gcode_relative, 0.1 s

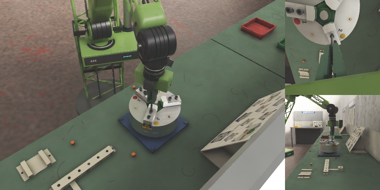R 833 91 196, 0 0 -100, 64 77 0, 5. Base. Camera 1393 -103 838, -67 19 -72, 25 97 2

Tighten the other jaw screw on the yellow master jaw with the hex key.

G91 G1 X0.3 Y0.0 Z-2.5 A0.0 B0.0 C0.0 S0.0
